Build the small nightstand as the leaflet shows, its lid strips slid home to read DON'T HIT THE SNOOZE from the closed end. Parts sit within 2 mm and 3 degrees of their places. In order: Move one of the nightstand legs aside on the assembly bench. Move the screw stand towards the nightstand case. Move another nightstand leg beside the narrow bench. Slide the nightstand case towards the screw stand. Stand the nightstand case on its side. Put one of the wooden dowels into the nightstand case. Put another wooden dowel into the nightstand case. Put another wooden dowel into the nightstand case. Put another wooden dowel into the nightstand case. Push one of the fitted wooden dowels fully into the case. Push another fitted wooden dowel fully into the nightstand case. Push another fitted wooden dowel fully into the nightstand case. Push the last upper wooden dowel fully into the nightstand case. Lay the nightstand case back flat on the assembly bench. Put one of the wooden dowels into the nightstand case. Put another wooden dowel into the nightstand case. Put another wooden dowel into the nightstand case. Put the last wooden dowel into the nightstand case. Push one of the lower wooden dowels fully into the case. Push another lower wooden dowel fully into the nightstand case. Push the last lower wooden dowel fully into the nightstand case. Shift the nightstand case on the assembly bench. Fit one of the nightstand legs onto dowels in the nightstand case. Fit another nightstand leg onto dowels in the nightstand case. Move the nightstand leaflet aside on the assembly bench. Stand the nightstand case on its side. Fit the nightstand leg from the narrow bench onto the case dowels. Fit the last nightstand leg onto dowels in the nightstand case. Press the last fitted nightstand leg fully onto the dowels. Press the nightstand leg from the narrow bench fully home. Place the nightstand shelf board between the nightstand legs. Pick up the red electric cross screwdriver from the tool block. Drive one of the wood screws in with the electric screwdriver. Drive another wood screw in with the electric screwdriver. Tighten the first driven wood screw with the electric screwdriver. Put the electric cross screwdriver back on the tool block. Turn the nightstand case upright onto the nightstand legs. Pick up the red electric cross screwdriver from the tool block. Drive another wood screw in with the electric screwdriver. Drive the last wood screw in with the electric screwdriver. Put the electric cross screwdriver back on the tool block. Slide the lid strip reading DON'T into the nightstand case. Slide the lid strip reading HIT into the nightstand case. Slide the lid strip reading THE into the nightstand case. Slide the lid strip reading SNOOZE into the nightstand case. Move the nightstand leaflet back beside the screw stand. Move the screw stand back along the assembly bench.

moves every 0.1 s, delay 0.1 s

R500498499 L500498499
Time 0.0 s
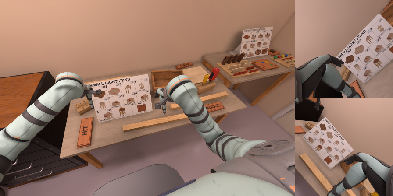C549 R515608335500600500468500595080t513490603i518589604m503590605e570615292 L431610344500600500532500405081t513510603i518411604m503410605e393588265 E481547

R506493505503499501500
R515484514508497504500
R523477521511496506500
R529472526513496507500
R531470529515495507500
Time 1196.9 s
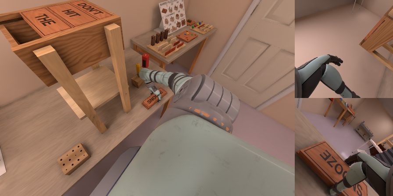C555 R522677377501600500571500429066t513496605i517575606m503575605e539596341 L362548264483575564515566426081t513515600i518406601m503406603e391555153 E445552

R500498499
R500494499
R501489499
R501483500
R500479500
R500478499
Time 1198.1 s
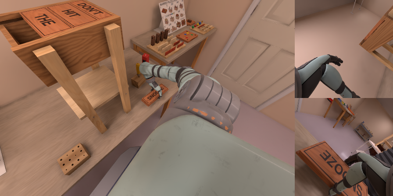C555 R522666377501600500571500429066t513496605i517575606m503575605e546590344 L362548264483575564515566426081t513515600i518406601m503406603e391555153 E445552

R500494499 L501494498
R500487500e499491500 L502487498e500490501
R500480500e498482500 L502480498e502483501
R501474499500500501500e499475500 L501474498e502479501
R501472498e499474500 L501473498e501478502
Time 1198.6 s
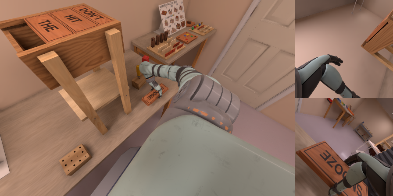C554 R521664378500600500571500429066t513496605i517575606m503575605e545591345 L362546265483575564515566426081t513515600i518406601m503406603e390556153 E445553

R500474499e497476500 L501475498e501478502
R500478499t499522502m500491499e496479499 L500479499e501480501
R500479499e497480499 L499481499e501481501
R500479499e497480499 L500480499e501481501
R501478499e498480499 L500479499e501481501
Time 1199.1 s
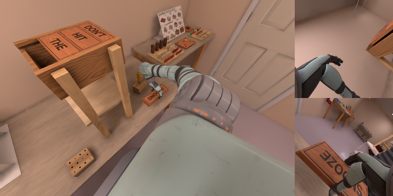C554 R518664380500600500571500429066t512496605i517575606m503575605e542590347 L359546267483575564515566426081t513515600i518406601m503406603e388556156 E445552

R501479499e497480499 L500480499e501481501
R501479498e497480499 L501480499e501481501
R501477498e497479499 L501479499e501480501
R501479499e496480499 L500481498e501481501
R500485499e493484498 L500486498e501484500
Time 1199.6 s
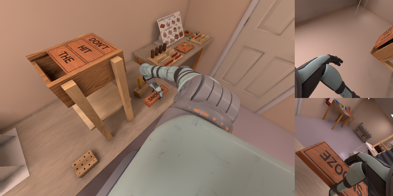C553 R516665381500600500571500429066t512496605i517575606m503575605e540589347 L357548268483575564515566426081t513515600i518406601m503406603e387556158 E445552

R500492498500500499500 L500492499
hold
hold
hold
L501497498
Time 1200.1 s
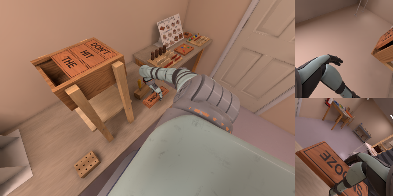C553 R516667381501600500571499429066t512496605i517575606m503575605e539591347 L357549268483575564515566426081t513515600i518406601m503406603e387557158 E445552

hold
E512495
E537484
E570469
E602455
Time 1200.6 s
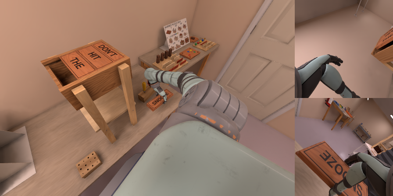C551 R529667379501600500565499424066t512496605i517575606m503575605e548591342 L361550280488575565509566425081t513515600i518406601m503406603e381558167 E450550

E624445
R500497499 E632441
E624445
E601455
E566471
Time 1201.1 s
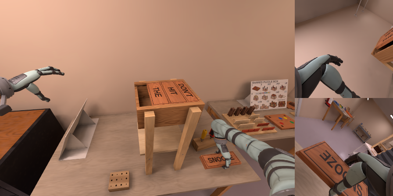C535 R613673327500600499505499400066t512496605i517575606m503575605e606597286 L419556350530575559462566435081t513515600i518406601m503406603e367564248 E487534

hold
hold
Rt501521502
hold
hold
hold
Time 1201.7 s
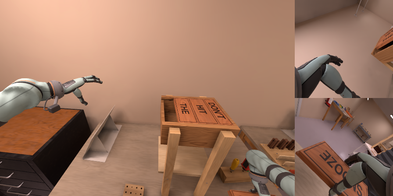C530 R628675305500600499488499401066t512496605i517575606m503575605e614599267 L441558361539575553451566443081t513515600i518406601m503406603e372565269 E497530

R503481499503503498500
R505463500505506497500
R505451499507507496500
R506446500508508495500
R505443501508509495500
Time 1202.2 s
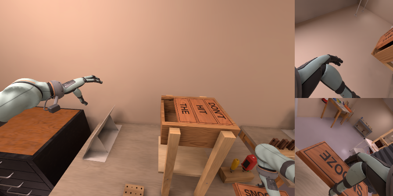C530 R630659306506599508480509402066t512496605i517575606m503575605e622590260 L441558361539575553451566443081t513515600i518406601m503406603e372565269 E497530

R504443502508510495500
R503443504508510496500 L499499499
R502444505508510496500
R500444506508510496500
R498444507508510496500
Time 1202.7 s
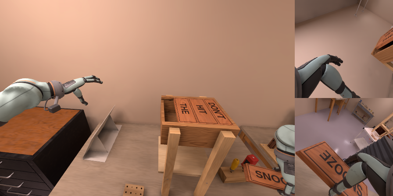C530 R633630309518596521464526410066t512496605i517575606m503575605e631567253 L441558361539575553451566443081t513515600i518406601m503406603e372565269 E497530

R496444508508510497500
R495444510509511497500
R493445512509511497500
R490447514509511497500
R487449516509511498500
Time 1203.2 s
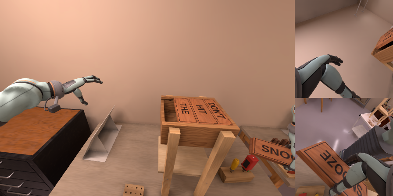C530 R631600316530590531450543425066t512496605i517575606m503575605e631548250 L441558361539575553451566443081t513515600i518406601m503406603e372565269 E497530

R485450517509511498500
R482452519509511499500
R479454522509511500500
R475458524509511500500
R471461526508511501500
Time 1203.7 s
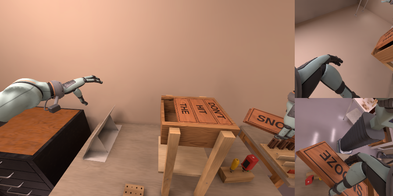C530 R622575327539584538437555445066t512496605i517575606m503575605e629544256 L441558361539575553451566443081t513515600i518406601m503406603e372565269 E497530

R468465527508511502500
R465468528507511503500
R461473529506510503500e482492533
R459477529506509503500
R457481529505509504500
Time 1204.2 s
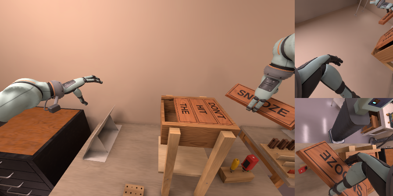C530 R601557345544580540425558468066t512496605i517575606m503575605e619541278 L441558361539575553451566443081t513515600i518406601m503406603e372565269 E497530

R456486528504509505500t500520502i500481498
R455490527504508506500
R454494527503507506500
R453498526502507507500
R452501524501506507500
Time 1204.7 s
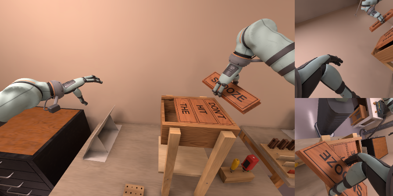C530 R576553361542583536415550483066t512496605i518574606m503575605e604540295 L441558361539575553451566443081t513515600i518406601m503406603e372565269 E497530

R452503522500506507500
R451505521499506508500e462509526
R451509519498505508500e461513523
R451511517498505509500
R451512515497505509500
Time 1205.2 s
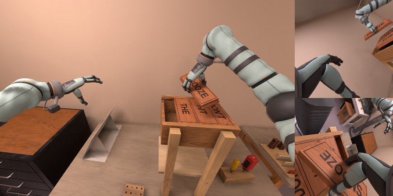C530 R552557372535589530409539490066t512496605i518574606m503575605e588542306 L441558361539575553451566443081t513515600i518406601m503406603e372565269 E497530

R451514513496504509500
R452516509495503510500
R452517506494503511500
R452518502493503511500
R452519498492503511500
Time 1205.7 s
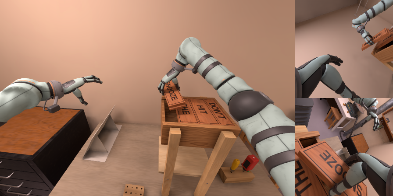C530 R524566378520596518403522494066t512496605i518574606m503575605e568545313 L441558361539575553451566443081t513515600i518406601m503406603e373565268 E497530

R454520492491503512500
R458520488490502513500
R476520487491502510500
R495519488494501507500
R509515492
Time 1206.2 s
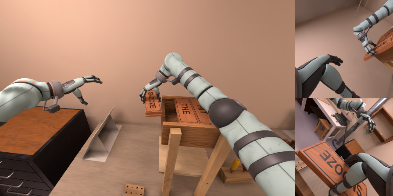C530 R504578373502600500400502497066t512496605i518574606m503575605e558554314 L441558361540575553452566443081t513515600i518406601m503406603e373565268 E497530

R514509496499500502500
R510504497
hold
hold
hold
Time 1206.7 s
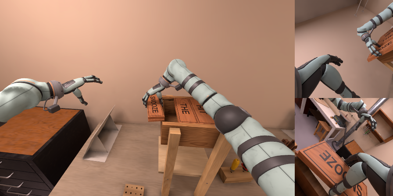C530 R506581372500600499400500497066t512496605i518574606m503575605e561558314 L441558361540575553451566443081t513515600i518406601m503406603e372565268 E497530

hold
hold
R503498498t501520502
R504498498
hold
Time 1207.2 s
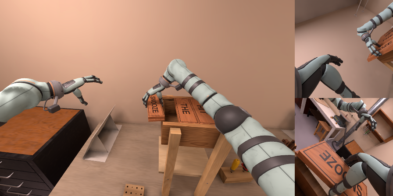C530 R507581372500600499400500497066t512495605i518574606m503574605e562558314 L441558361540575553451566443081t513515600i518406601m503406603e373565268 E497530

hold
hold
R501497497
R501497496
hold
R502498497
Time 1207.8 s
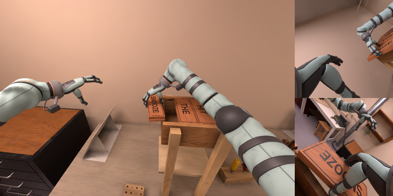C530 R507581372500600499400500496066t512495605i518573606m503574605e563558314 L441558361540575553451566443081t513515600i518406601m503406603e373565268 E497530

hold
hold
R501497498
hold
hold
hold
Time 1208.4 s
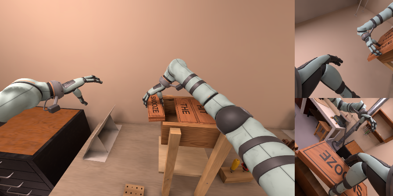C530 R507581371500600499400500497066t512495605i518573606m503574605e563558314 L441558361540575553451566443081t513515600i518406601m503406603e373565268 E497530

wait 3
R500502496502500501500
R499505495503500502500
R500506494502500502500
R501505492501501501500
R503502492500503501500
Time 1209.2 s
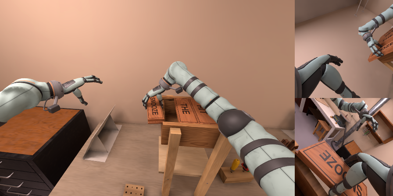C530 R506583370498600502400498497066t512495605i518573606m503574605e566562313 L441558361540575553451566443081t513515600i518406601m503406603e373565268 E497530

R505499493500504501500
R506499496500504500500
R505499498499505500500
R506499499499505500500
R507499499500505500500
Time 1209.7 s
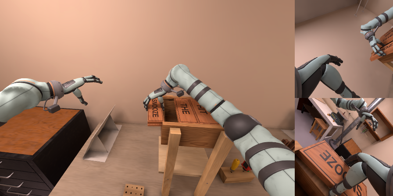C530 R508584368498600502400498504066t512495605i518573606m503574605e571564312 L441558361540575553451566443081t513515600i518406601m503406603e373565268 E497530

R508499499500504500500
R509498499
R508498498500501500500
R504499498
hold
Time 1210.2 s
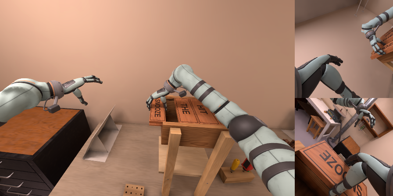C530 R511584369498600502401498510066t512495605i518573606m503574605e574565312 L441558361540575553451566443081t513515600i518406601m503406603e373565268 E497530

hold
hold
hold
hold
R508498498
R514498497
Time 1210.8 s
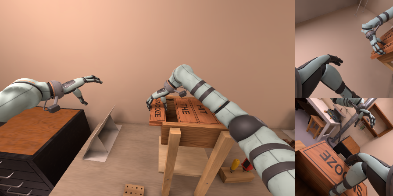C530 R511584369498600502401498510066t512495605i518573605m503574605e574565312 L441558361540575553451566443081t513515600i518406601m503406603e373565269 E497530

R516499497
R516499497
R511498497
hold
hold
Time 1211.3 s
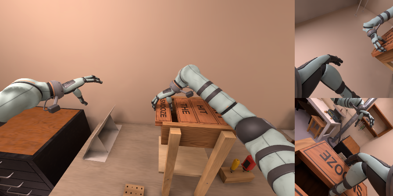C530 R518584368498600502401498510066t512495605i518573605m503574605e579566310 L441558361540575553451566443081t513515600i518406601m503406603e373565268 E497530

hold
R500499498t501515502i499487499m500494499
Rt500505501i500496500m500498500
Rt500499500i500501500m500501500
Ri500502500m500502500
Rt501500500i500502500m500502500
Rt501500500i500502500m500503500
Rt501496498i500507500m500507500
Rt501493496i500510500m500512500
Rt500494497
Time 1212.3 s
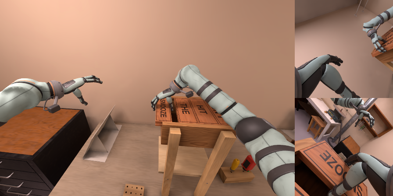C530 R517584368498600502401498510078t513490603i517580606m503581605e579566310 L441558361540575553451566443081t513515600i518406601m503406603e373565269 E497530

Rt500498500i500505499
Rt500502502
Rt500504502
Rt500504502
hold
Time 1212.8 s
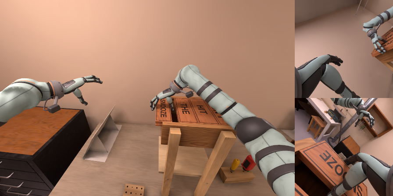C530 R517584368498600502401498510080t513488603i517586605m503588605e579566310 L441558361540575553451566443081t513515600i518406601m503406603e373565269 E497530

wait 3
R500499499
hold
Rt500502501
hold
hold
R499496499500500494500
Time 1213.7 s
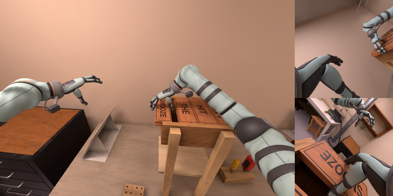C530 R517584368498600502401498510080t513491604i517586605m503588605e579566310 L441558361540575553451566443081t513515600i518406601m503406603e373565269 E497530

R498493499499500488500
R497492499498500485500t500499500
R496492499499500484500
R496492499499500483500
R499492498499500484500
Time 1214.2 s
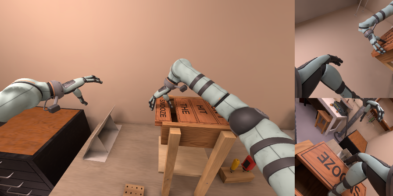C530 R516582368519598499402519510080t513490604i517586605m503588605e571557313 L441558361540575553451566443081t513515600i518406601m503406603e373565269 E497530

R512494497500500489500
R523497496500500495500
R524498496
R519498497i500502500
R513499498
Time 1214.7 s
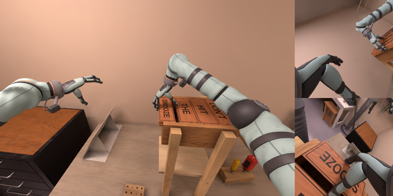C530 R523580367536593498407536509080t513490603i517588605m503589605e571552313 L441558361540575553451566443081t513515600i518406601m503406603e373565269 E497530

R507499498
R505498498
R505498498
Rm501499500
hold
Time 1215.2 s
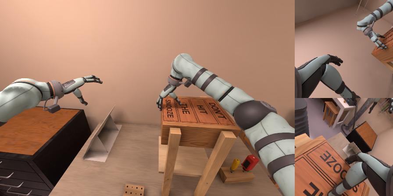C530 R527580367535593498407535509080t513490604i518589604m503589605e575552312 L441558361540575553452566443081t513515600i518406601m503406603e373565269 E497530

hold
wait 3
Rm500499500
hold
Rm499500500
hold
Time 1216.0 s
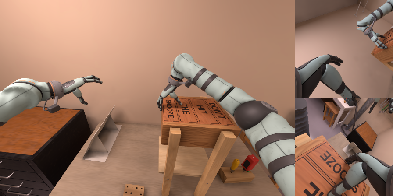C530 R527580367535593498407535509080t513490604i518589604m503589605e574552312 L441558361540575553451566443081t513515600i518406601m503406603e373565269 E497530

hold
R497495499
R493490499
R494477498
R496466494
R498470477
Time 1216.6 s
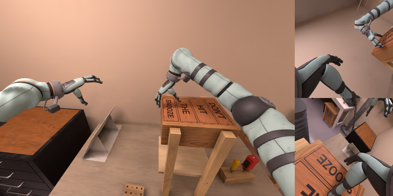C530 R525573367535594498407535509080t513490604i518589604m503589605e571549312 L441558361540575553451566443081t513515600i518406601m503406603e373565268 E497530

R501480458
R505490448
R506497446
R505500454
R503499465
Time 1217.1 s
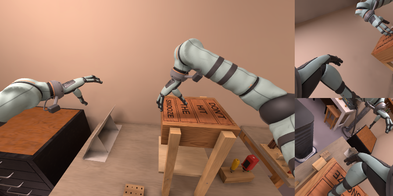C530 R525566345536593499407536510080t513490604i518589604m503589605e585544308 L441558361540575553451566443081t513515600i518406601m503406603e372565269 E497530

R501499480
hold
hold
hold
hold
